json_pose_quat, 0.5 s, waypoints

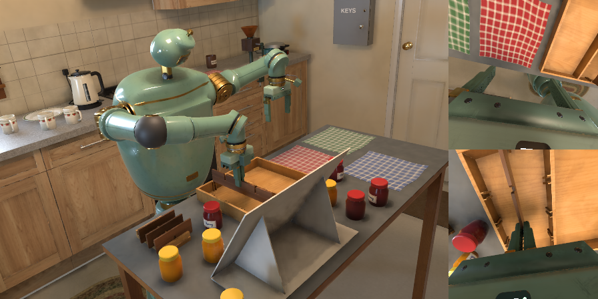R 426 2 92, 1 0 -100, 0 100 0, 4. L 327 337 216, 0 0 -100, 0 -100 0, 110. Base. Camera 1242 -782 716, -68 61 -40, 69 72 -9
{"right": {"position": [0.426, 0.002, 0.092], "rotation": [0.005, 0.002, 1.000, 0.002], "gripper": 0.004}, "left": {"position": [0.327, 0.337, 0.216], "rotation": [0.000, -1.000, 0.000, 0.000], "gripper": 0.110}, "base": [0.000, 0.000, 0.000]}

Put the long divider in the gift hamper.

{"right": {"position": [0.426, 0.002, 0.080], "gripper": 0.000}}
